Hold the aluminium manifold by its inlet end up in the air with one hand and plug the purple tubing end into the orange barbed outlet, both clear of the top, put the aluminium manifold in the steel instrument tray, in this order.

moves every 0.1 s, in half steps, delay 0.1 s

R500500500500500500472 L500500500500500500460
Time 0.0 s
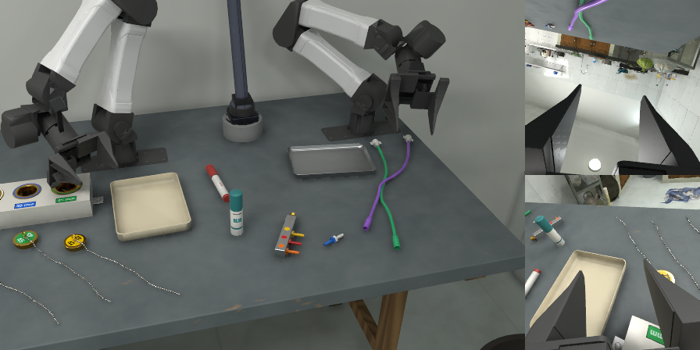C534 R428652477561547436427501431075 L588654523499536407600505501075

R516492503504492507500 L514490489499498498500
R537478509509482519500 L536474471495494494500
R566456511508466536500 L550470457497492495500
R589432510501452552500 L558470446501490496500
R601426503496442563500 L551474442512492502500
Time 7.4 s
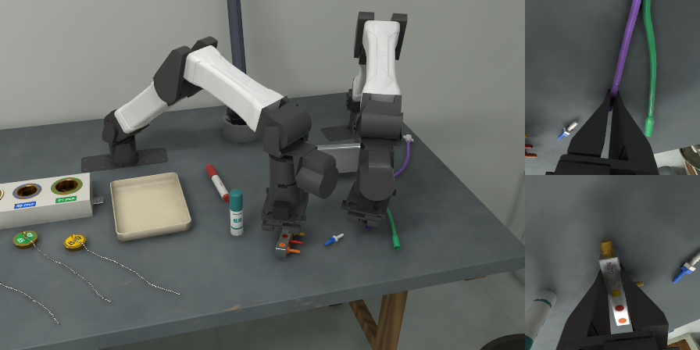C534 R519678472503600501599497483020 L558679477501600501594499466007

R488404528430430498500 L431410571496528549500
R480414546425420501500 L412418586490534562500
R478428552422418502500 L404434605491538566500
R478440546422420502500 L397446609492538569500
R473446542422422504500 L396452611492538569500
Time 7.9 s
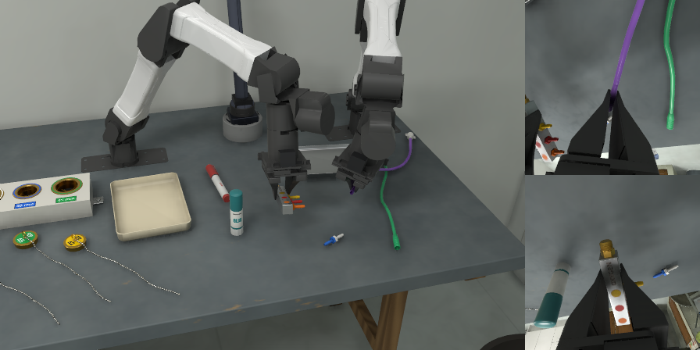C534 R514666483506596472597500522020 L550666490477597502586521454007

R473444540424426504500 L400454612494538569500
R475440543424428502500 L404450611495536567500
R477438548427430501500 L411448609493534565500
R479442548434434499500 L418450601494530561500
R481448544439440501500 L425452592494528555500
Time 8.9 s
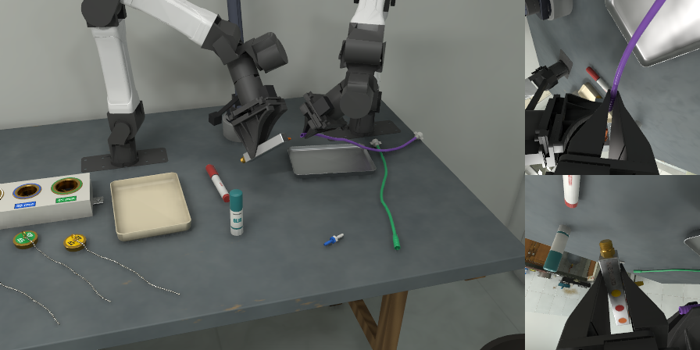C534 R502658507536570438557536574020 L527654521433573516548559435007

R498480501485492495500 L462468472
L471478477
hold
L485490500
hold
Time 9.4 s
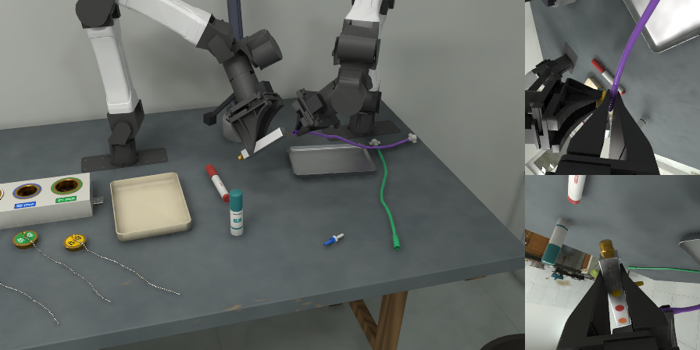C534 R502657508539567437553540575020 L523651518432571517547560435008

hold
L482494499500498506500
L478496498497494510500
L474496496495494511500
L472498496495494511500
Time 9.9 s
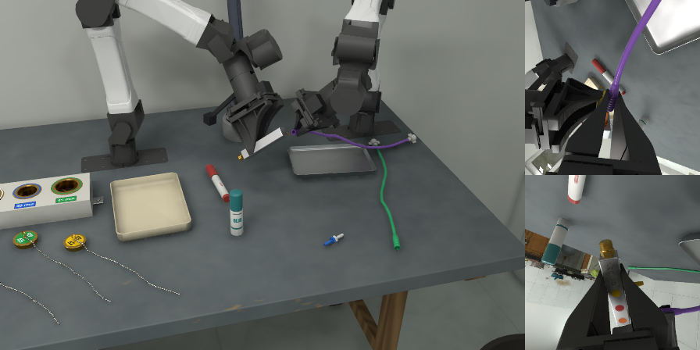C534 R502657508539567437553540575020 L522651517432571516548560436010

L475496501495494511500
L477490501
hold
L484488504
hold
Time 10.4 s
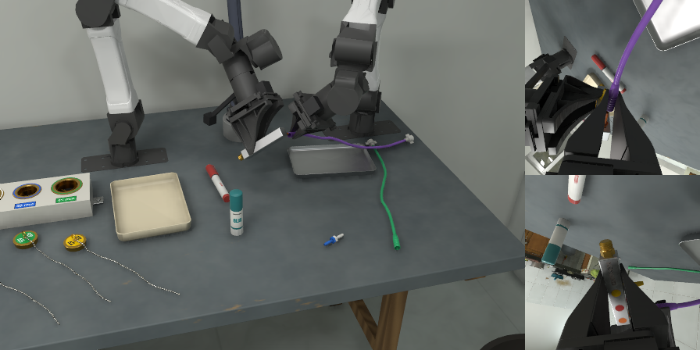C534 R502657508539567437553540575020 L520652517430570513548560437011

hold
hold
hold
hold
L486486504503502505500
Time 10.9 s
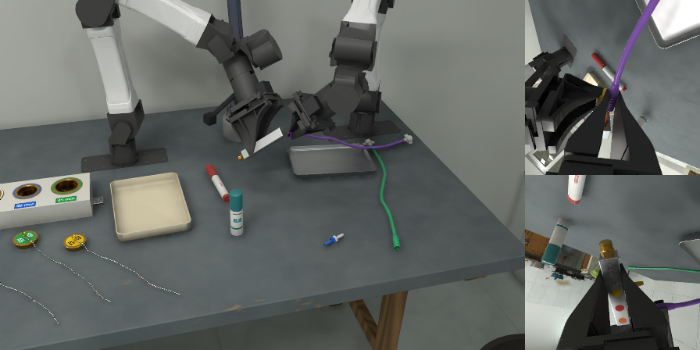C534 R502657508539567437553540575020 L520652516429570512548560437011

L483482501505500504500
L482482497
L481480494
L483484489503500503500
L484488491
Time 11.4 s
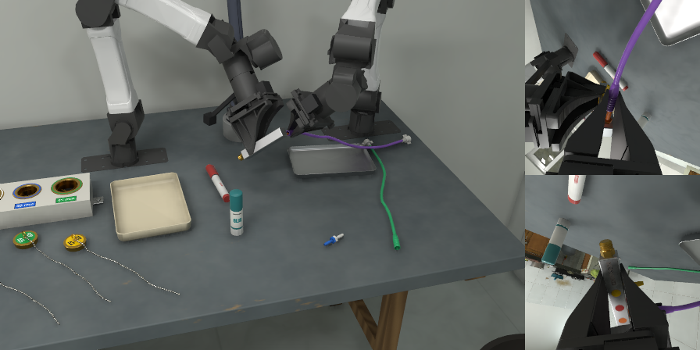C534 R502657508539567437553540575020 L519651516429570512548560437011

hold
L487492496
hold
hold
hold
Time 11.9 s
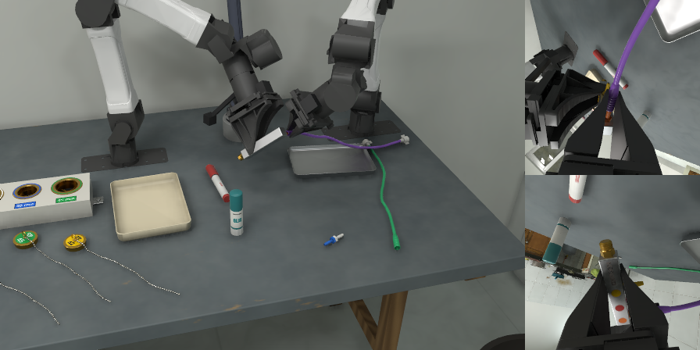C534 R502657508539567436553540574020 L519650515429570513549561437011

R505492504497496495500 L481486486498502506500
R510498515502492494500 L473480471491502510500
R521508535509482497500 L465468448478502517500
R530520559519474499500 L455454426465502525500
R540530583529462500500 L444438402450504533500
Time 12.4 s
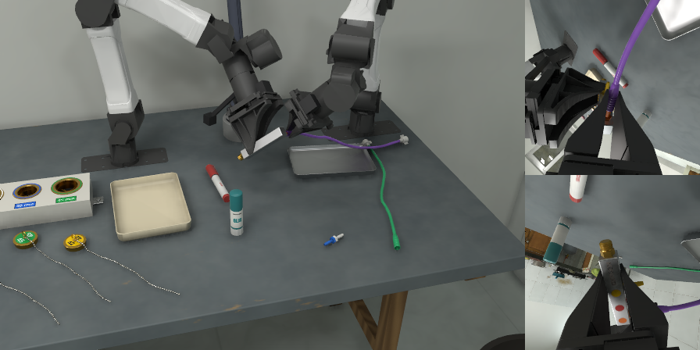C534 R502657508539567436553540574020 L518650514429570512548560437011

R547540608537452501500 L430418379437506542500
R552548632545442503500 L417398358424508551500
R556556656553432505500 L407380343414510558500
R562562679561422506500 L398358326400514564500
R566566699567412505500 L389336313389516571500
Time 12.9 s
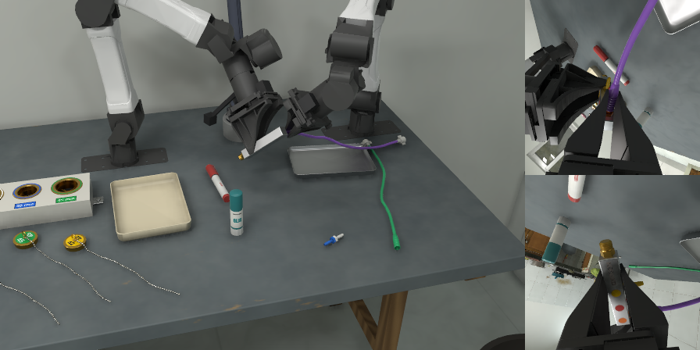C534 R502657509540567438552539576020 L517649512428569511548560436011

R569568710571408507500 L387322306382518575500
R569570717574406505500 L387314304379518579500
R568570719575406506500 L390314309379518577500
hold
hold
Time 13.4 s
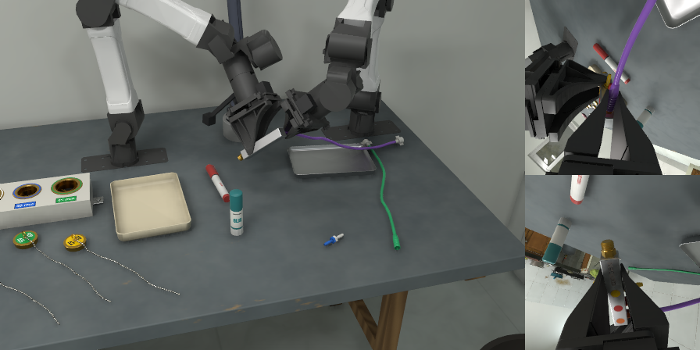C534 R502658510540568439550540577020 L516649510428569510547559435011

R565556676562424502500 L406350340400514564500
R556546636548442500500 L422386368422508552500
R546532597536458498500 L440418401443506537500
R535518558522476496500 L461448434463502525500
R518498518506494493500 L484476476489500509500
R501478482492510491500 L508500517510498495500
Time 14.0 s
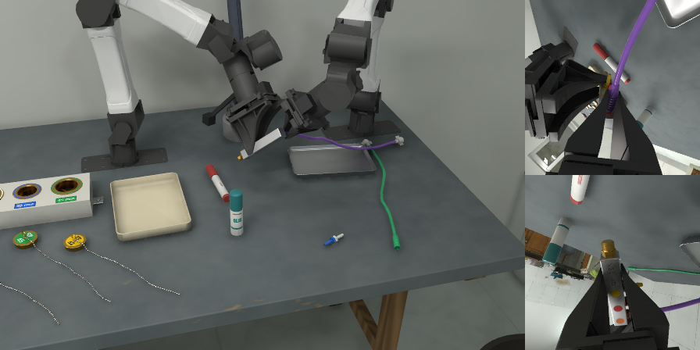C534 R502658509539568438551540576021 L516649511429569511547559435011

R492468464484518491500 L520508539520498487500
R486462454479522492500 L526514554529496481500
R486460456479522492500 L527514556529496481500
R491464462481518492500 L523512549526496483500
R499474481490508493500 L510504524513498491500
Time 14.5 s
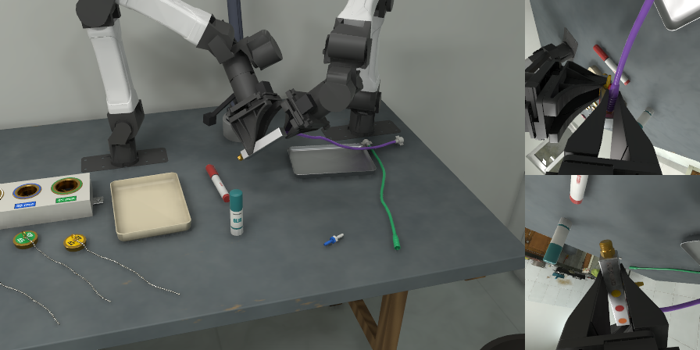C534 R501657508537567435554541574020 L517649512430570513548560436011

R511484499495500494500 L498496501502498501500
R512486502497498495500 L493494496499498502500
R512486502
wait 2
L498494508504500501521
L507490512506502500500
L528468510
R511486499499500496500 L558444503504500499500
R506492502501498496500 L600420480490486491500
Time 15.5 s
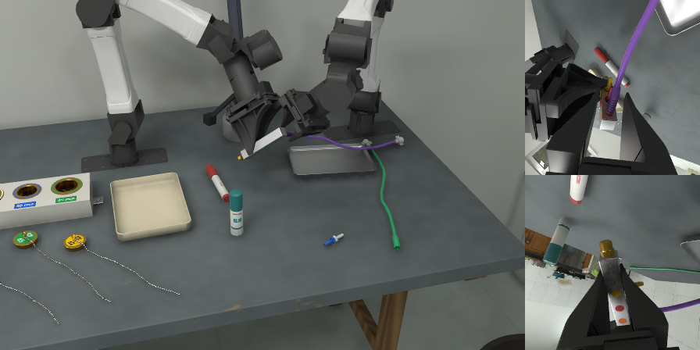C534 R501657508538567436553541574020 L518649513430570514548561437032

R505498512508498500500 L638408456474466482500
R514512536526494512500 L662412448464450473500
R528524567547492524500 L672414449456438466500
R554530598569490535500 L672410449453432463500
R576532623584488540500 L668412446455430464500
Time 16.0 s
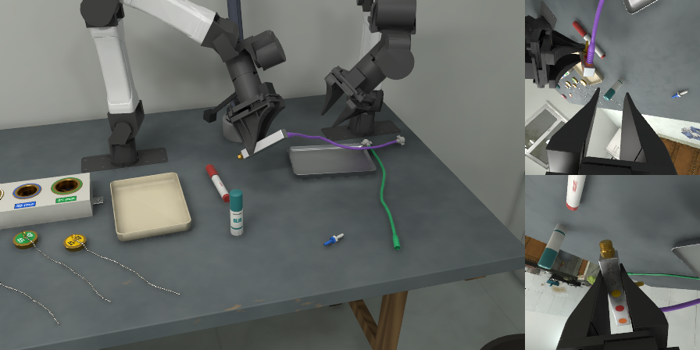C534 R503659511535574443549538579020 L541636504436576488567547443032

R587530634591488544500 L667414443458430465500
R587528636593488546500 L665418443460430467500
R586524626586486547500 L658422447463436470500
R578524609577484544500 L642426457466442473500
R562538585563488542500 L619434466469452476500
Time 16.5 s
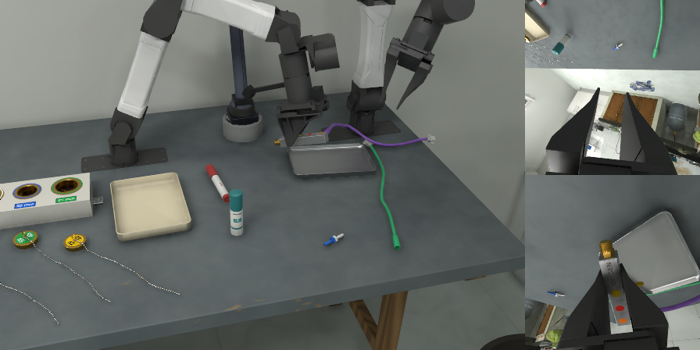C534 R525663529522596484537507593020 L568624496462578451591524467032

R545552559546492541500 L593442475474462482500
R522566532528494538500 L563454483479472485500
R505572512515498534500 L539462489
R493564502507498527500
R494548498503498520500
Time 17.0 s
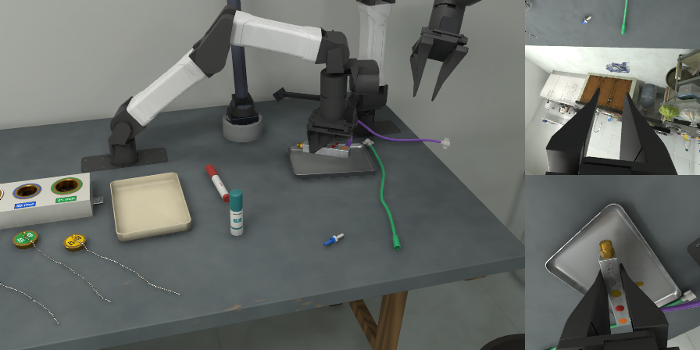C534 R535673537504600504533495594020 L581619493477576439597515482032

R501528496
hold
hold
hold
hold
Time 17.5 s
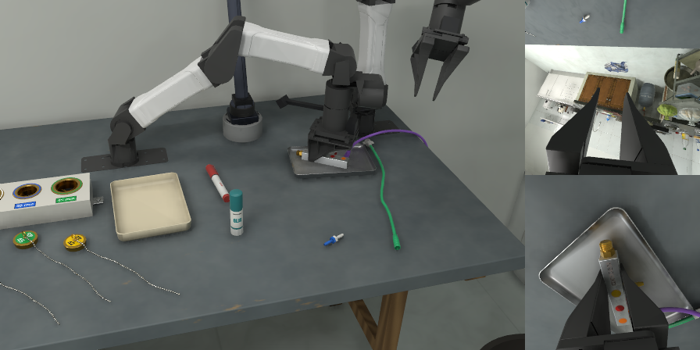C534 R535677537499600504534496594020 L581619492478576439597515483032

hold
hold
hold
hold
hold
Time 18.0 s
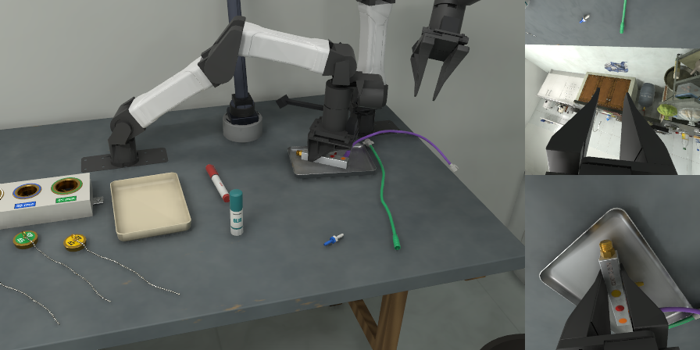C534 R535677537499600504534496594020 L581619492478576439597515483032

hold
R502512501
R501518502
R501516502502498501500
hold
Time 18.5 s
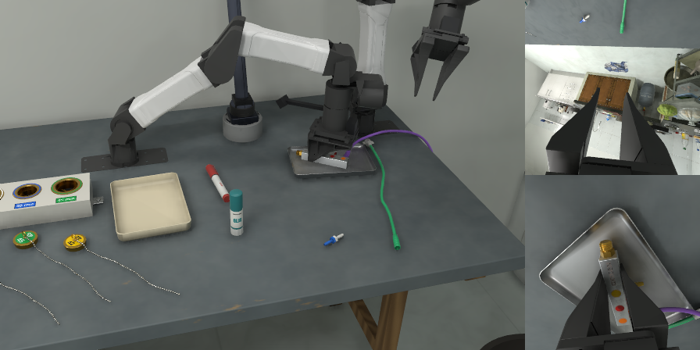C534 R535677538499600504534496594020 L581619492478576439597515483032

R499514502
hold
hold
hold
hold
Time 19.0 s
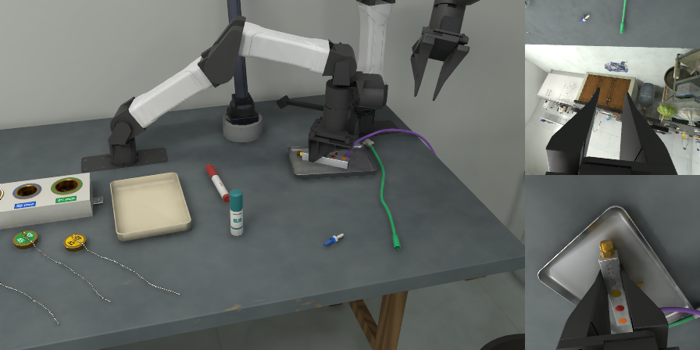C534 R536678538500600504533496594020 L581619492478576439597515483032

hold
hold
hold
hold
R496512501501498502518
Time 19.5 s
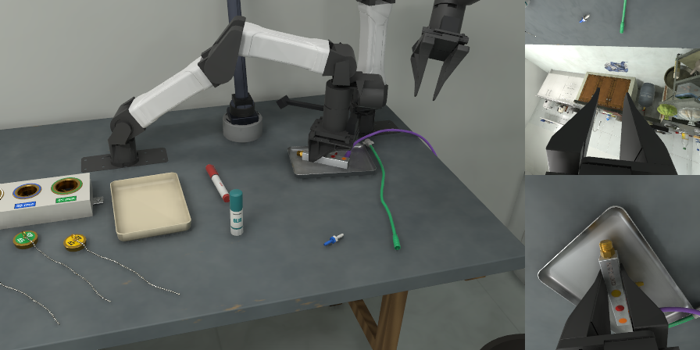C534 R536678538500600504533496594020 L581619492478576439597515483032

hold
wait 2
R500512500502498501500
R506510502501498496500
R516502503501498490500
R529476502503496476500
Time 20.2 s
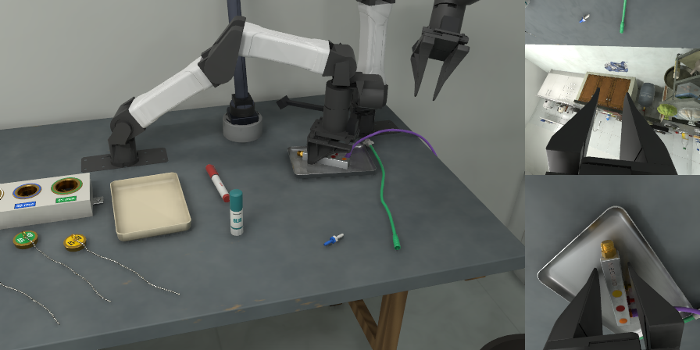C534 R536678538500600504533496594038 L581618492478576439597515483032

R534448500503496461500
R527420493503494447500
R512394487502492436500
R490376478503492432500
R474376467503494434500
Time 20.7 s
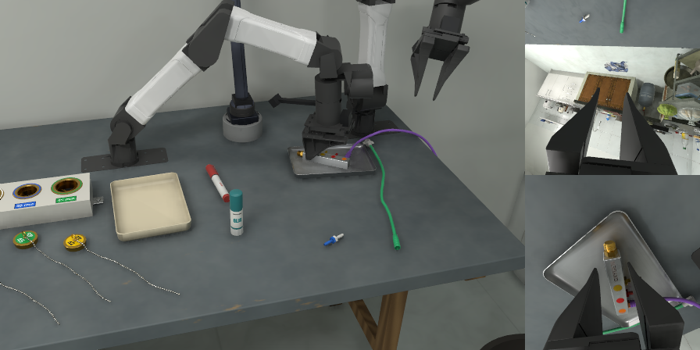C534 R534672537513599505531491595038 L581618492478576439597515483032

R464396460503496442500
R458422460502498452500
R455448468502498465500
R461462478501498475500
R477472487
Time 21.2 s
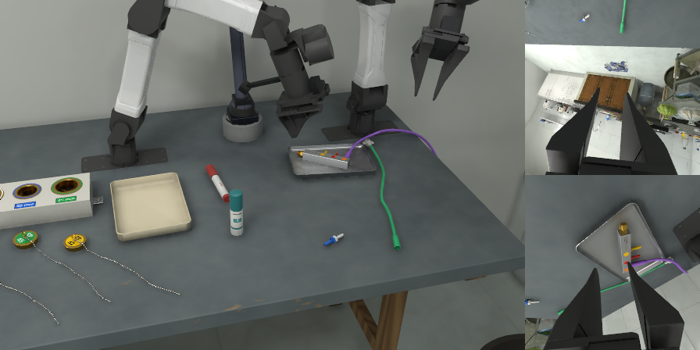C534 R524656531540592504528484595038 L581618492478576439597515483032

R492478493
hold
hold
hold
hold
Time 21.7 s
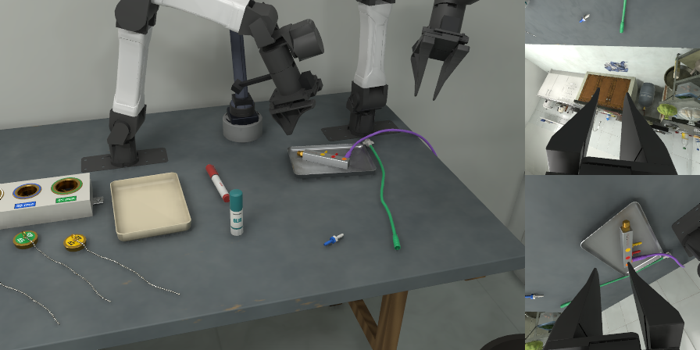C534 R522654530544590504527483595038 L581618492478576439597515483032

hold
hold
hold
hold
hold
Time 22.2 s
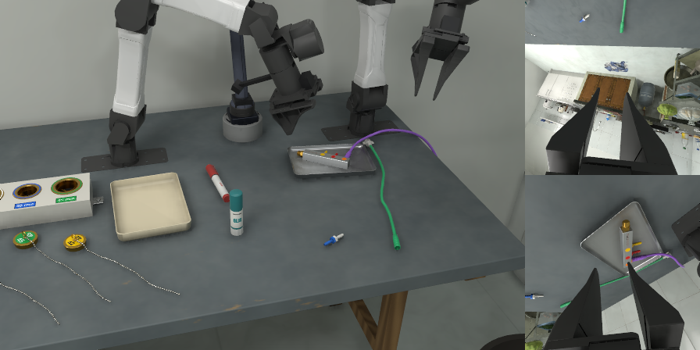C534 R522654530544590504527483595038 L581618492478576439597515483032

hold
hold
L509474497
done
